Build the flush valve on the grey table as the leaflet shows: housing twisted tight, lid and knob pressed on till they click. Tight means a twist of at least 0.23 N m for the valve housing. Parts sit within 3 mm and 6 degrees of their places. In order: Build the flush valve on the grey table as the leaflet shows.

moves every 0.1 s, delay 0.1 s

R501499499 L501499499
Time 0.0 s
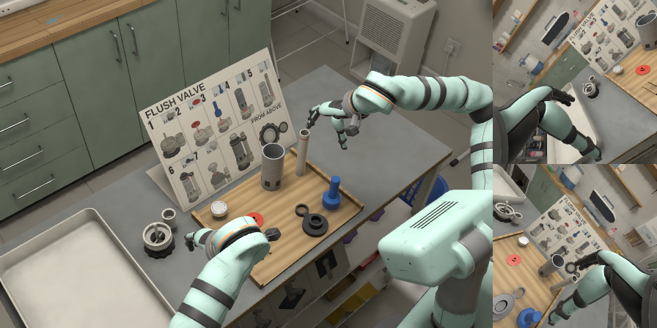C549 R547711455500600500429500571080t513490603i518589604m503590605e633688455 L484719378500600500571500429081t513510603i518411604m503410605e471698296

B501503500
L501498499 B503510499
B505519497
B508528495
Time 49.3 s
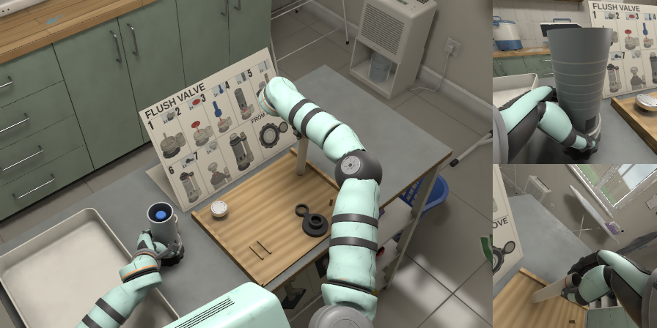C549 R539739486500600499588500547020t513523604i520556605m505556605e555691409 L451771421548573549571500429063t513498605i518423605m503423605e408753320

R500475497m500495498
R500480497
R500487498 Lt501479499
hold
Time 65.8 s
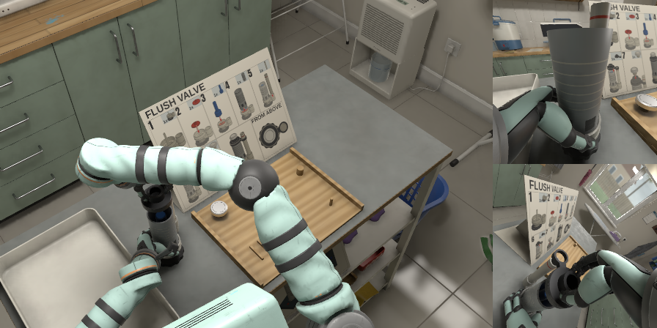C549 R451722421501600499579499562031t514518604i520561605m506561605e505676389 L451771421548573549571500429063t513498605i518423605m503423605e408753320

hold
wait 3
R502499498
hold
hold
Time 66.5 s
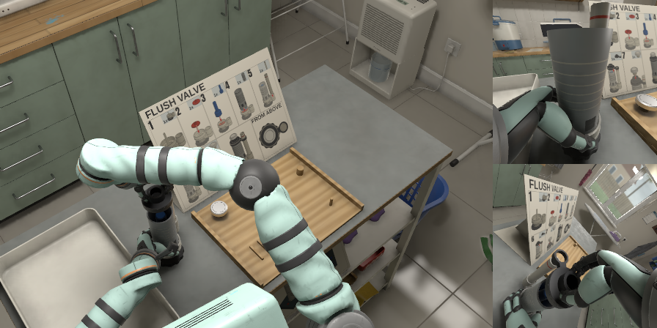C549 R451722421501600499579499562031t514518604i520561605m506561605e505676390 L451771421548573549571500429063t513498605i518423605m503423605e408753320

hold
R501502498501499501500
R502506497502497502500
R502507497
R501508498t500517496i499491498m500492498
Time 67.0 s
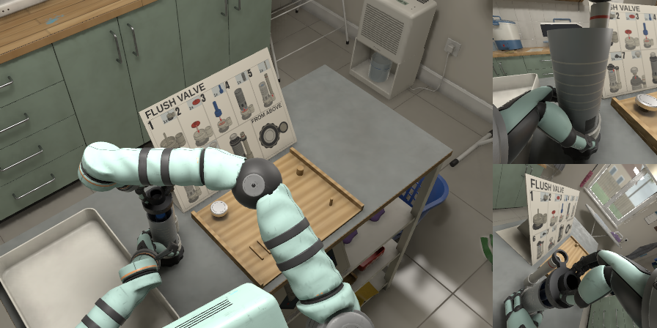C549 R452724421500600501577500564031t514518604i520561605m506561605e507677392 L451771421548573549571500429063t513498605i517423605m503423605e408753320

R500510499
R501512499
R501512499
R501512499
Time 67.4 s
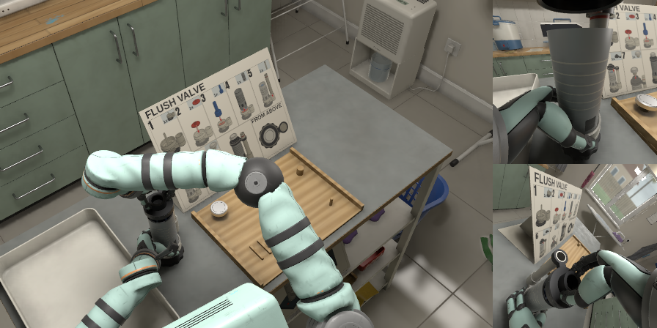C549 R452730421500600501577500564030t512518604i520561605m506561605e507680394 L451771421548573549571500429063t513498605i517423605m503423605e408753320

R501510498
R501508498t501516496
R501508499
R501508499
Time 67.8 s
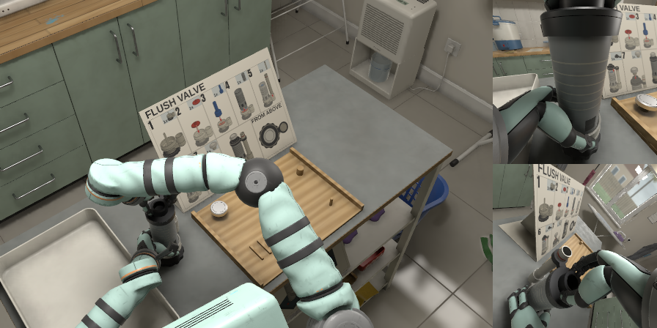C549 R452735421500600501577500564031t512518604i520561605m506561605e507683396 L451771421548573549571500429063t513499605i518423605m503423605e408753320

R501508499
R501511499t501518496i499491498
Rt502522494i499490498m499490497
Rt502524493i499489497m499489497
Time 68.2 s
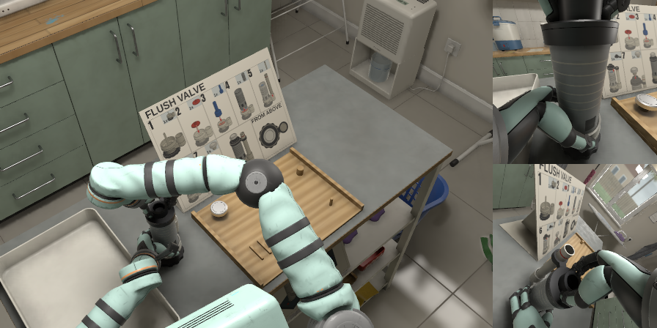C549 R452736421499600502577500564030t513517604i520560605m506561605e507683396 L451771421548573549571500429063t513498605i518423605m503423606e408753320

R500506499t502525493i498488497
R501501499
R501497499
R501494499
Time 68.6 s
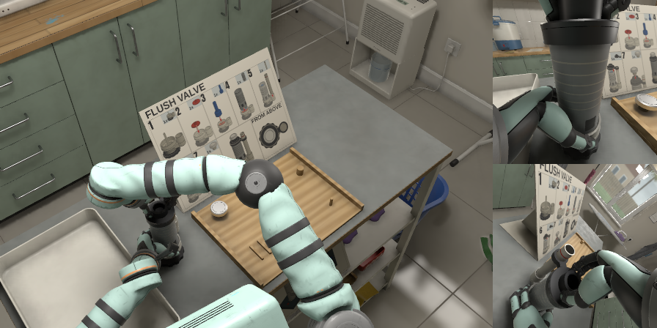C549 R451735421499600501577500564030t513518604i520560605m505561605e507683396 L451771421548573549571500429063t513498605i518423605m503423605e408753320

R501494499500500500500t502522494i499489498m500490497
Rt502520495i499490498m500490497 Li500513500m500506499
Rt501517495i499491498m500491497 Lt501480500
Rt501516496i498492498m500492497
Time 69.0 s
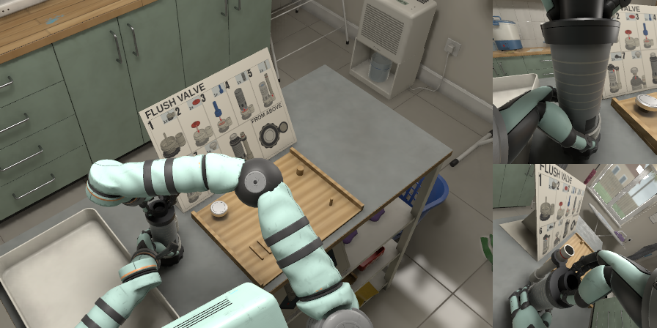C549 R451735421499600501577500564030t513518604i521561605m505561605e507682395 L451771421548573549571500429063t513499605i518423605m503423605e408753320

R501497498t501514497m500493498
Ri499493499
Rt501514497 Lt501477499i499514500m500507499
Lt502476498i499515500
Lt502475498
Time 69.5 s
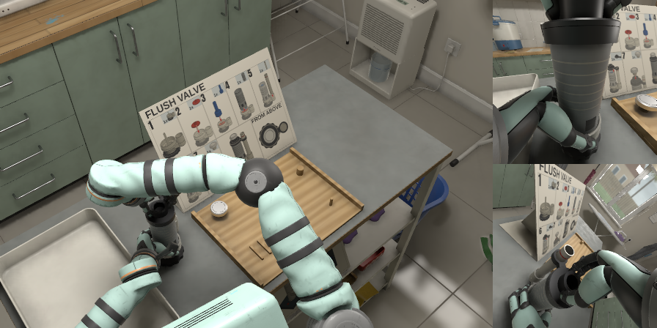C549 R451735421499600501577500564031t513518604i521561606m505561605e507682395 L451771421548573548571500429063t513498605i518423605m503423605e408753320

R501498498
R501500498t501510498i499495499m500495499 Lt501477499
Rt500503500i500498500m500498500 Lt501480499i499514500
Rt500499500i500501500m500501500 Lt501481500i499513501m501506500
R501498499t500499500i500501500m500501500 Li499512500
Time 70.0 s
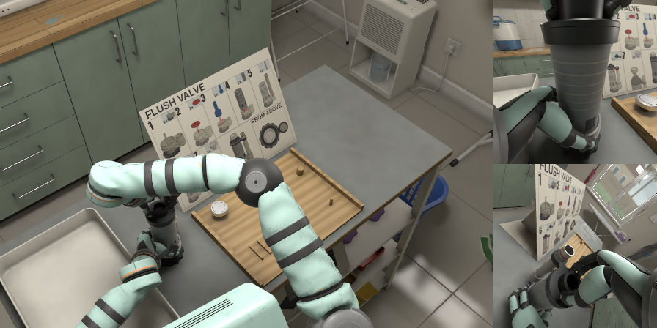C549 R451735421499600501577500564033t513516605i521562606m505562606e507682396 L451771421548573549571500429063t513499605i518423606m503423605e408753320

Rt500499500i500502500m500502500 Lt502482500
Rt500498500i500503500m500503500 Lt502478499i499514500m500507500
Rt500494500i500506500m500506500 Lt502474499i499517500m500508500
Rt500494500i499506500 Li499516500
hold
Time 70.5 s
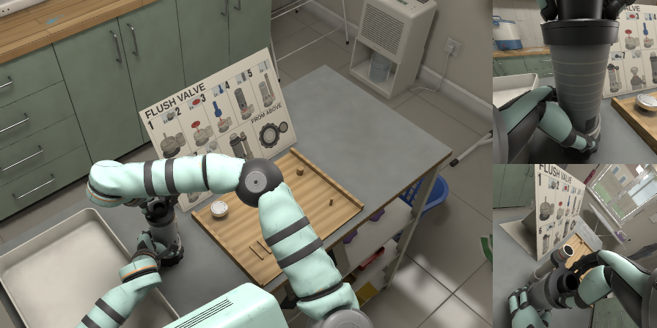C549 R452735421499600501577500564043t513511605i521568606m505568606e507682396 L451771421548573548571500429063t513498605i518423606m503423605e408753320

Rm501501500 Lt502474498i499517500m501509499
R500498499 Lt502473498i499518500
R500490499
R501481499t500498500i500502500m500503500
R504471500500497500500t500494500i500506500m500507500
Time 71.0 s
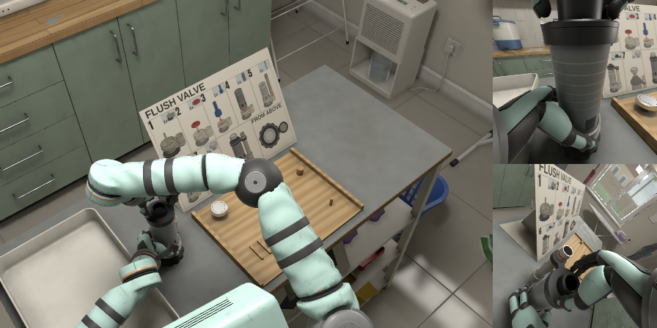C549 R451732421499600501577500564047t513509605i520569606m506569606e507680394 L451771421548573548571500429063t513498605i518423606m503423605e408753320

R506467503500494500500t500494500
R511479508500489500500
R516494513500484500500
R518503515500481500500
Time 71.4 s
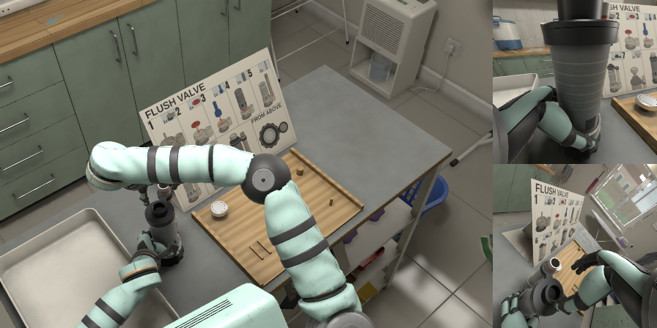C549 R455723424499600501568500573059t512504605i520575606m506575606e515675395 L451771421548573549571500429063t513498605i518423606m503423605e408753320

R519507515500481500500
R518508515500481500500
R518508515500481500500
R518507515500482500500
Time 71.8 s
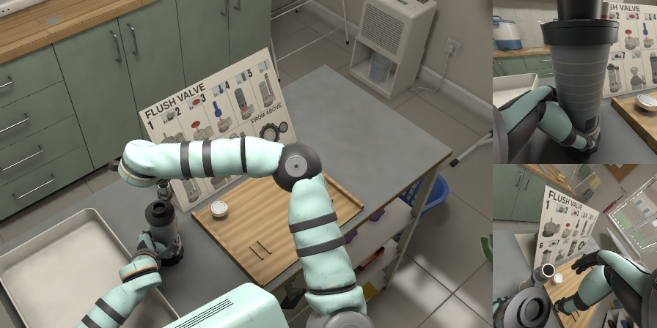C549 R463726431499600500543500590059t513503605i520575606m506576606e530677402 L451771421548573548571500429063t513498605i518423606m503423605e408753320

R518507514500482499500
R518508514500481500500
R517508515500481500500
R517508515500481500500
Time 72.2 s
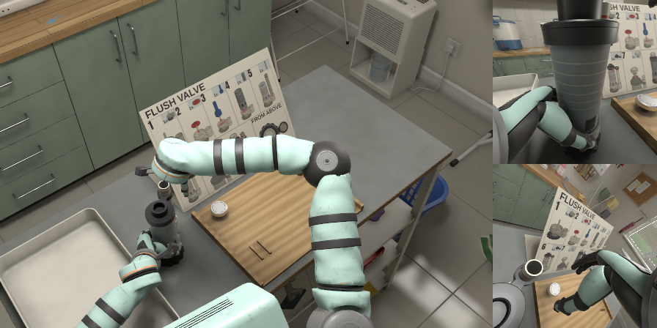C549 R471730438500600500515500599059t513503605i520575606m506576606e544682406 L451771421548573548571500429063t513498605i518423606m503423605e408753320

R518509514500482500500
R518513514500482500500
R517518514500482500500
R515530513500483500500
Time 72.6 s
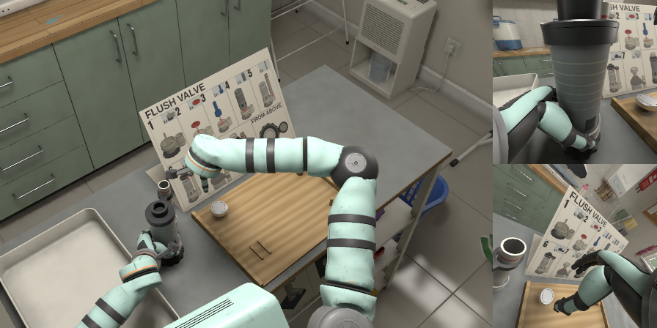C549 R478736446500600500487500599059t513503605i520575606m506576606e557689407 L451771421548573548571500429063t513498605i518423606m503423605e408753320

R513540510500486500500
R508543506500492500500
R503540501500496500500
R500530499
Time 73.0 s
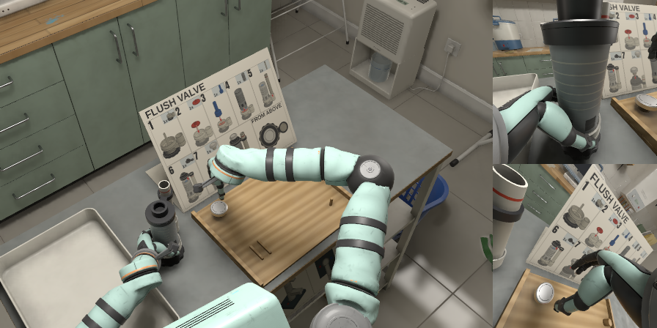C549 R483754450501600500470500595059t513503605i520575606m506576606e562697410 L451771421548573548571500429063t513498605i518423606m503423605e408753320

R500519498
R501508498
R501501498
hold
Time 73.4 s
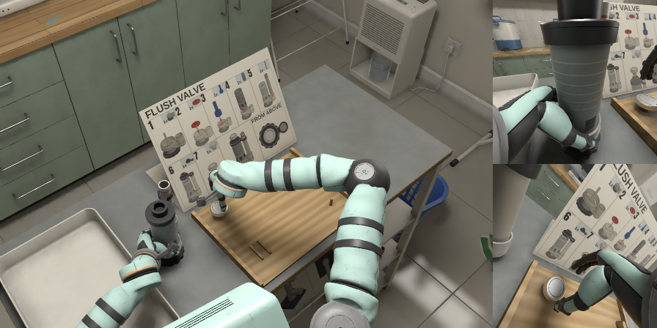C549 R483762450501600500469500595059t513503605i520575606m506576606e562699410 L451771421548573548571500429063t513498605i518423606m503423605e408753320

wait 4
R499498499
hold
R499497498
hold
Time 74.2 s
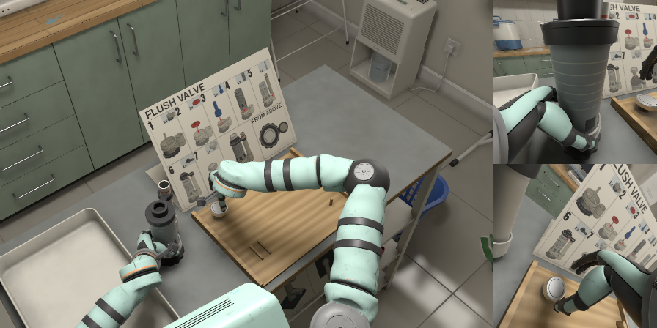C549 R483762450501600500469500595059t513503605i520575606m506576606e561699411 L451771421548573548571500429063t513498605i518423606m503423605e408753320

R500498498
R500500498
R500506498
R500512498
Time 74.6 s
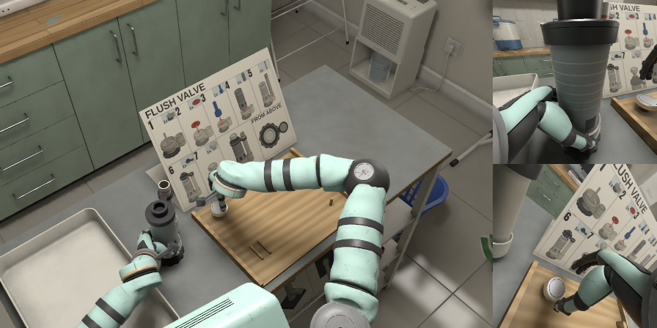C549 R483763450501600500469500595059t513503605i520575606m506576606e561700411 L451771421548573548571500429063t513498605i518423606m503423605e408753320

R499516498
R499518498
R500516498
R501512498
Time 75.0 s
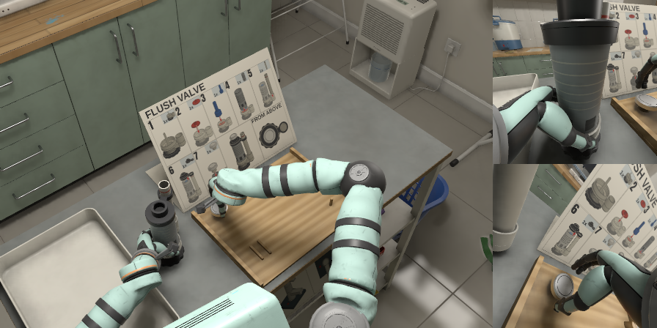C549 R482771450501600500469501595059t513503605i520575606m506576606e559703412 L451771421548573548571500429063t513498605i518423606m503423605e408753320

R501507499
R500501499
hold
Rt500502500i500499500m500497500
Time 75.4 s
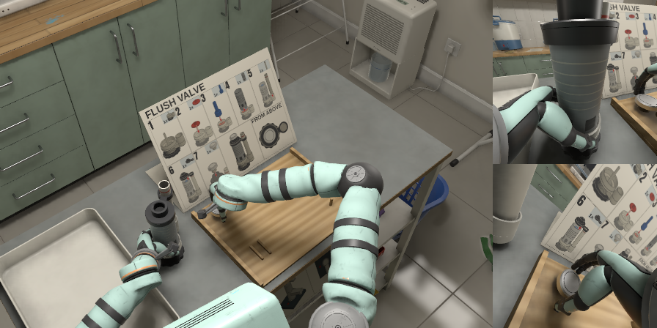C549 R483774450501600500469500595059t513503605i520575606m506576606e559704412 L451771421548573548571500429063t513498605i518423606m503423605e408753320

Rt500508500i500493500m500492500
Rt500511500i500490500m500488500
Rt500511500i500490500m500489500
Rt500503500i500496500m500494500
Rt500499500m500499500
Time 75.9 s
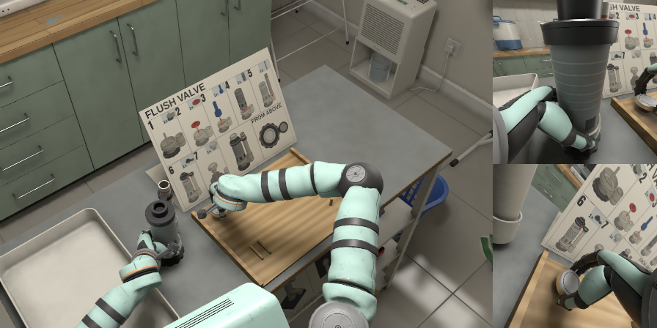C549 R483774450501600500469500595042t513511605i520566606m506565606e559704412 L451771421548573548571500429063t513498605i518423606m503423605e408753320

Rt501514498i499493499m500493498
Rt502530492i499486497m499486495
R500497498t504539486i498481495m499481492
R500492498t503537487m499482493
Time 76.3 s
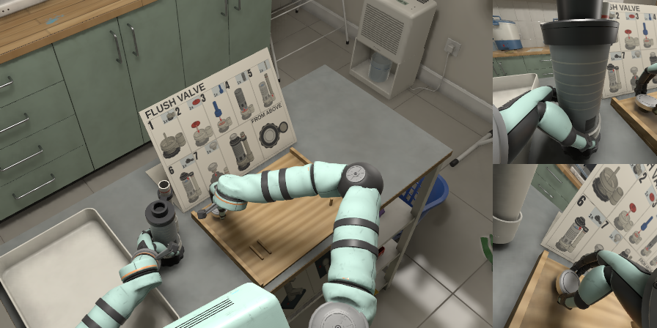C549 R483774450501600500469500595038t513513604i520565605m505564605e559704412 L451771421548573548571500429063t513498605i518423606m503423605e408753320

R500485498i498480495m500481493
R500478499t502532490i498482496m500482495
R500474499t502528493i499485497m500485496
R499477498t501522495i499488498m500487497
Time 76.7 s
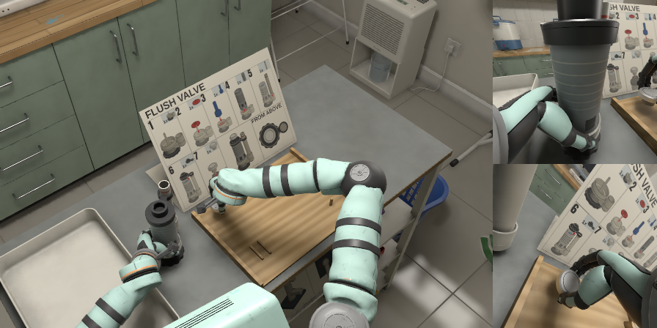C549 R483766450500600500469500595038t513513605i520565605m505564605e561701411 L451771421548573548571500429063t513498605i518423606m503423605e408753320

R500484498t500517496i499490498m500490497
R500491499t500513498i499493499m501492498
R500496499t500511498i499494499m500493498
Rt501515498i499493499m500492498
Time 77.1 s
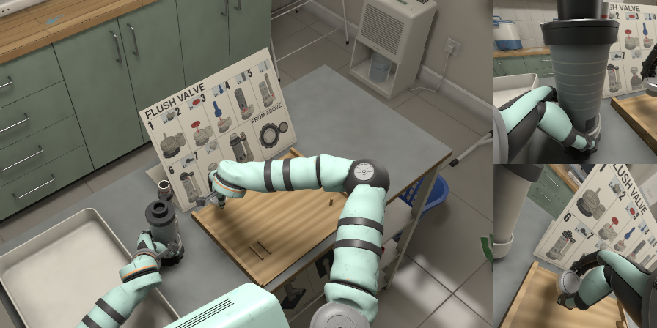C549 R483762450501600500469500595040t513512604i520564605m505564605e561699411 L451771421548573548571500429063t513498605i518423606m503423605e408753320

Rt501522496i499490498m500489497
R500496498t502528493i498487497m500486496
R500489498t502529492i498486497
R500481498t502528493
R500469499
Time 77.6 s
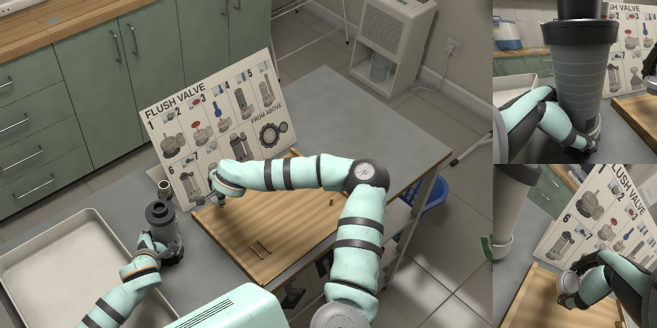C549 R483759450501600500469500595038t513512604i520564605m505563605e562698410 L451771421548573548571500429063t513498605i518423606m503423605e408753320

R499458498t502526494i499487498m500487496
R495451494500499500500t501524494i499488498m500488496
R491448490500497500500t501523495i499489498m500489497
R484451483500494500500t501521496i498490498
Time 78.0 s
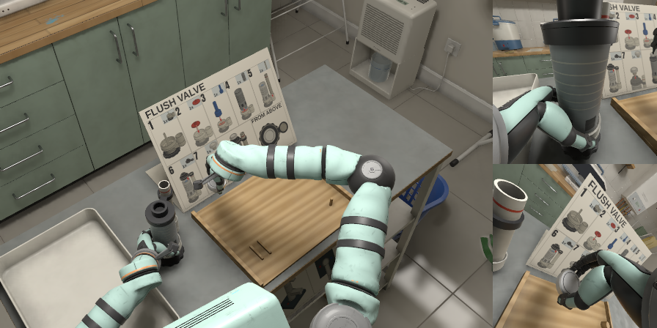C549 R481741449500600500468500595039t512512604i521564605m506563605e562691408 L451771421548573548571500429063t513498605i518423606m503423605e408753320

R476457477500491500500t501520496i498491498m500490497e483482496
R470467471500488499500t501519496
R465475467500486499500t501519497
R463480465500486500500t502520496
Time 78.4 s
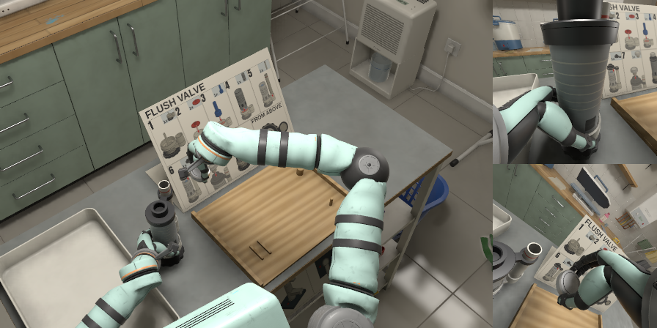C549 R470724438501600500453501588039t512512604i520564605m506563605e553684406 L451771421548573548571500429063t513498605i518423606m503423605e408753320

R463484464500486501500t502524495i499489498m499489497
R467492467500487500500t502526494i499488498m499488496
R473499473500489500500t502527494
R483506483500493501500m500487496
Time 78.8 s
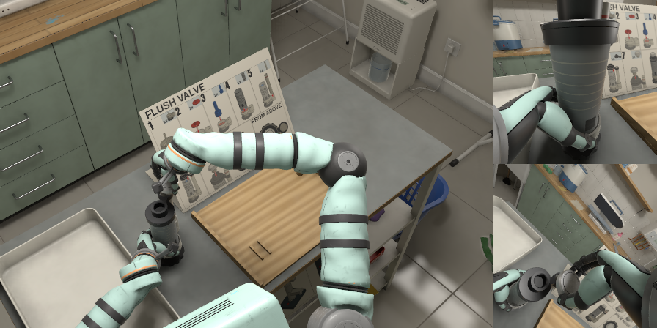C549 R454720424502600500437501577039t513512604i520564605m505563605e543682406 L451771421548573548571500429063t513498605i518423606m503423605e408753320

R493511492t502526494
R499507497500499500500t502525494
R501501499t502524495m500488497
Rt502523495i498489498
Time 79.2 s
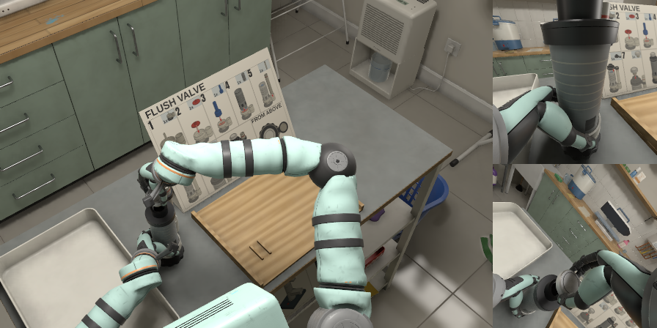C549 R451723421501600500433501574039t513512604i521564605m505563605e542683406 L451771421548573548571500429063t513498605i518423606m503423605e408753320

Rm500489497
Rt502522495
hold
hold
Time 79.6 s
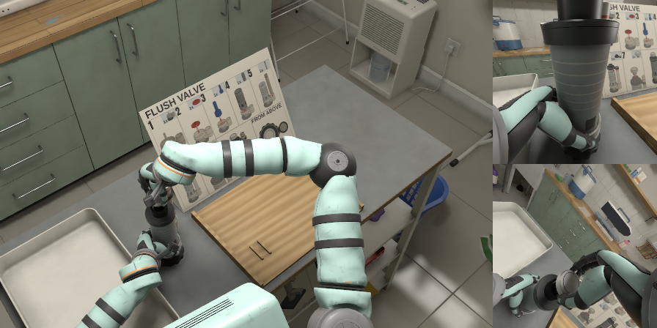C549 R451723421501600500433501574039t513512605i520564605m505563606e542683406 L451771421548573548571500429063t513498605i518423606m503423605e408753320

R500502498
R500507499
R500508499
R500508498
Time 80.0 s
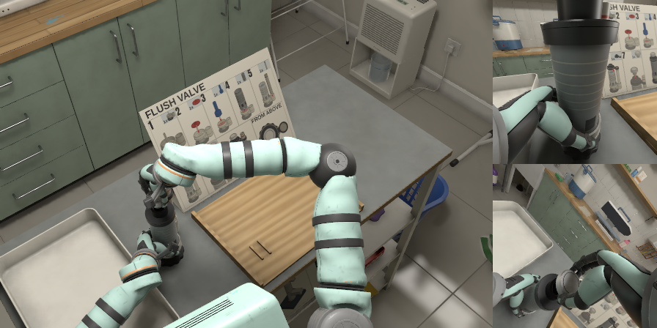C549 R451726421501600500433501574039t513512604i520564605m505563606e542684407 L451771421548573548571500429063t513498605i518423606m503423605e408753320

R500508498
R500508499t501521496i499490499
R500509498
R500509498
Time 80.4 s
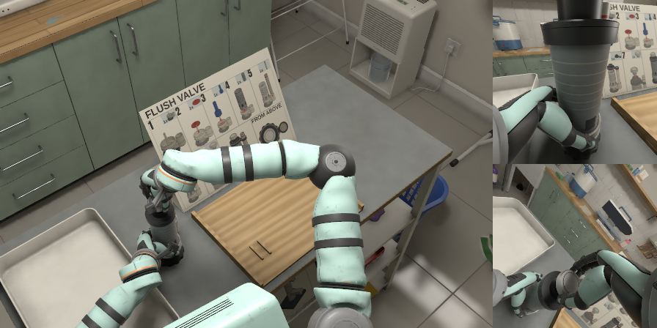C549 R451730421501600500433501574039t513512604i520564606m505563606e542686408 L451771421548573548571500429063t513498605i518423606m503423605e408753320

R500508498t500521496m500490497
R500511499t500520496
R500511499t501521496
R500508499t502523495i499488497m500488497
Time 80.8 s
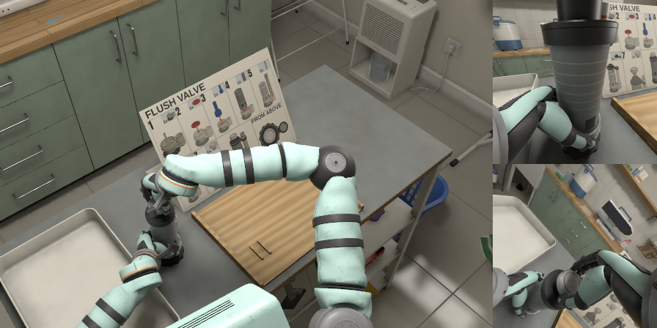C549 R451732421500600501433500574039t512512604i520564606m505563605e542687408 L451771421548573549571500429063t513498605i518423606m503423605e408753320

R500504499t503527494i499486497m500486497
R500499499t503529493m500485496
R500496499t503530492i498486497
R500493498 Lt501474497m501510500
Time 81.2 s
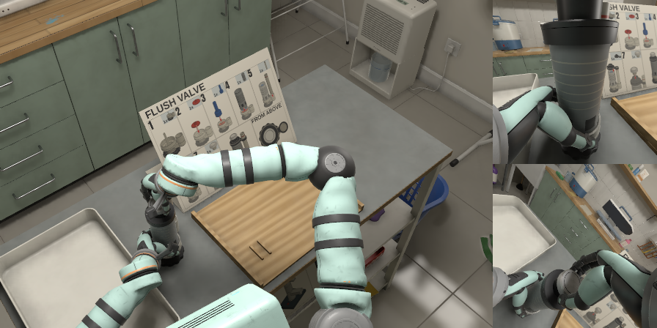C549 R451732421501600500433501574038t512512604i521563605m505563605e542687408 L451771421548573548571500429063t513498605i518423606m503423605e408753320

R501493498t502528493i498487497m499487496
Rt502526494i498488497
Rt502524495i498489498m500488497
Rt501521496i498490498m501489497 Lt500475499i499517500m500508500
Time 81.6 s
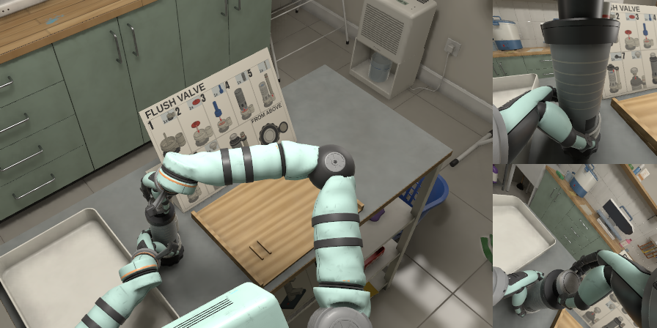C549 R451731421501600500433501574038t513512604i520564605m504563605e542686408 L451771421548573549571500429063t513498604i518423606m504423605e408753320

Rt501520496m501490497 Lt500477499i499515500
Rt501519496i499491498 Lt500480500i499514500m500507500
Rt501518497
Rt501519497 Lt500478499
Rt501521496i499490498 Lt501473498i499517499m500508499
R500497498t501522496i499489498m500489497
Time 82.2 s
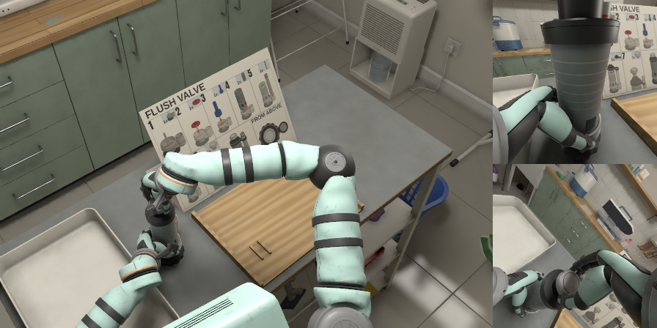C549 R451731421501600500433501574039t513512605i521564605m506563605e542686408 L451771421548573549571500429063t513499605i518424606m503424605e408753320

R500498498t500517497i499492499m500491498 Lt501479499i499513500m500506500
Rt500506500i499497500m500497500 Lt500493500i500504500m500502500
R500498498t500499500i500501500m500501500 Lt500501500i500499500m500499500
Rt500499500i500501500m500501500 Lt500501500i500498500m500498500
Rt500498500i500502500m500502500 Lt500501500m500498500
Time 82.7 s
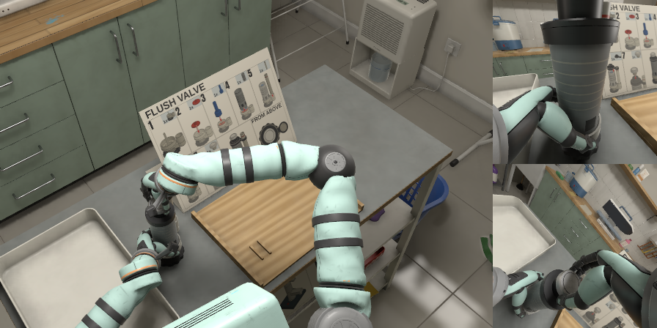C549 R451731421501600500433501574042t513510605i521565606m506565606e542686408 L451771421548573548571500429067t513501604i518422605m503422605e408753320

Rt500498500i500502500m500502500 Lt500502500i500498500m500497500
Rt500495500i500506500m500506500 Lt500505500i500495500m500493500
Ri499507500m500508500 Lt500509499i500491499m500489500
hold
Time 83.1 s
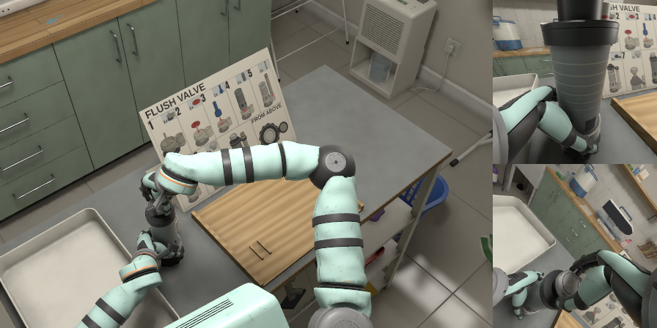C549 R451731421501600500433501574052t513506605i521570606m506570606e542686408 L451771421548573548571500429078t513506604i518416605m503415606e408753320

Rt500499500 Li500495499m500495500
hold
hold
R500497499t500501500
R500491499
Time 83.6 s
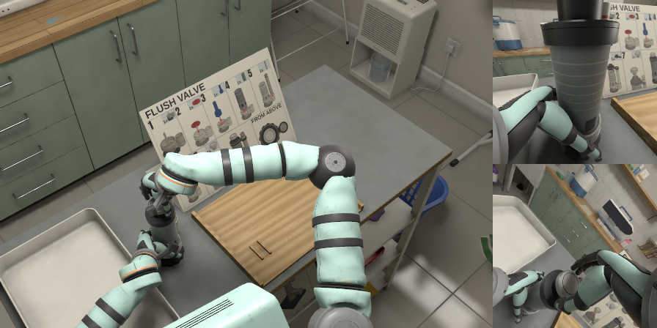C549 R451731421501600500433501574056t513505605i520573606m506574606e542686408 L451771421548573548571500429081t513511603i518411604m503410605e408753320

R501483498 L500498498
R504474498 L496492494
R510469500 L492485490
R525473502 L488479486
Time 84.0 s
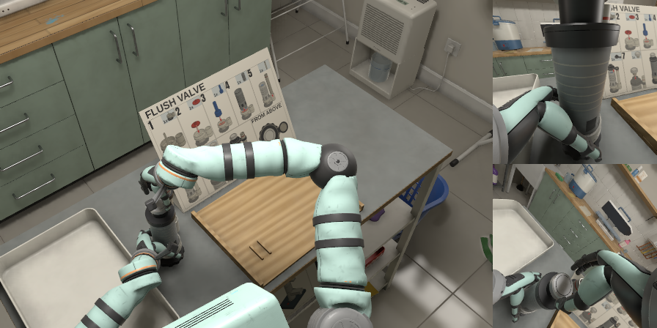C549 R453723422501600500433501574055t513505605i520573606m506574606e544683406 L450769420548573549571500430081t513511603i518411604m503410605e406752319

R539481504 L485474484
R547487506m500499500 L484468483e482483490
R548490507 L484463482e481478491
R544492506 L484460482
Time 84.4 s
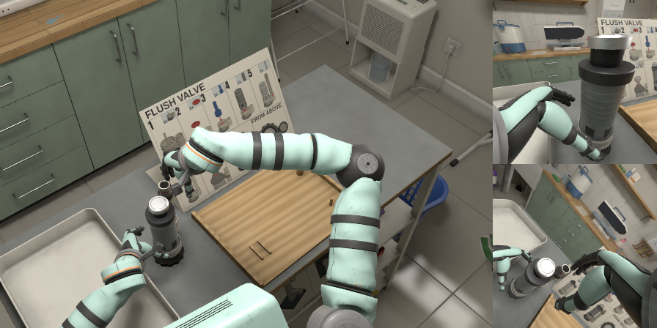C549 R470715424500600500433500574055t513506605i520573606m506573606e562683404 L443757413548573549571500430081t513511603i518411604m503410605e398746314

R537494504 L484461483
R526495503 L488470487
R517496501 L492480491
R509497500 L496489495
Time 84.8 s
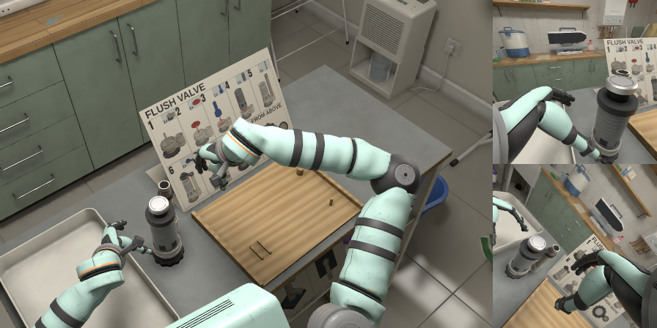C549 R484713426501600500433500574055t513506605i520573606m506573606e573686401 L438743407548573549571500429081t513511603i518411604m503410605e393738311

hold
L500498499
hold
L499498497
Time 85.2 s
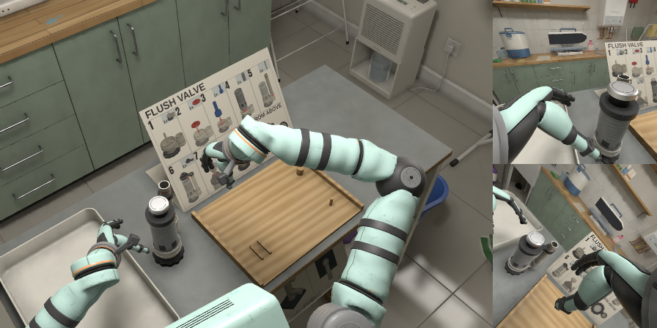C549 R486713427501600500433501574055t513506605i520573606m506573606e573686401 L437742406548573548571500429081t513511603i518411604m503410605e393738311

L496496490
L491493482
L485490472
L482489467
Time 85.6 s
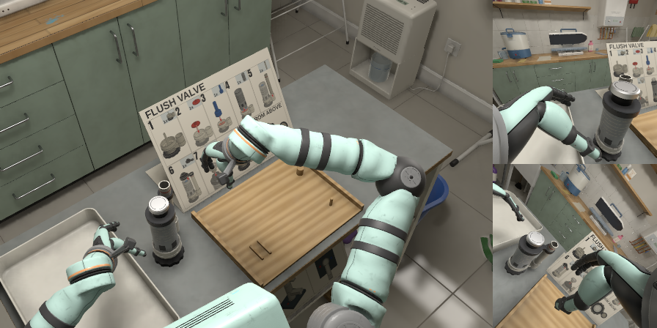C549 R486713427501600500433501574055t513506605i520573606m506573606e573686401 L434740401548573549571500430081t513511603i518411604m503410605e388737305

L485490471
L490492479
L495496489
hold
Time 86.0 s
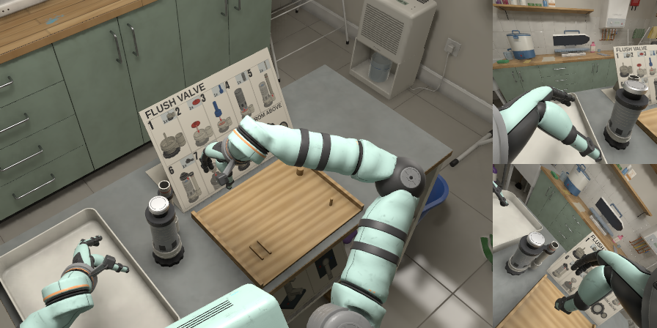C549 R486713426501600500433501574055t513506605i520573606m506573606e573686401 L428737390548573549571500430081t513511603i518411604m503410605e384735297

hold
hold
R500498498
hold
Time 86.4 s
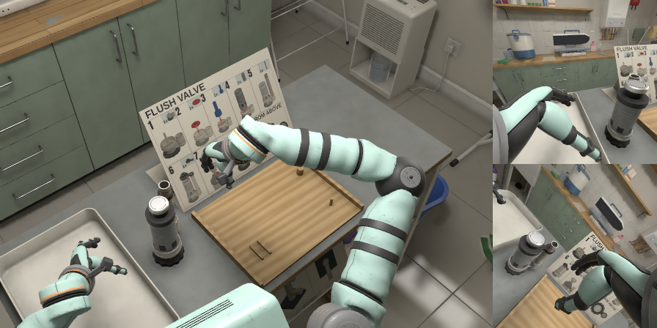C549 R486713427501600500433501574055t513506605i520573606m506573606e573686401 L428737390548573549571500429081t513511603i518411604m503410605e384735297

hold
hold
hold
hold
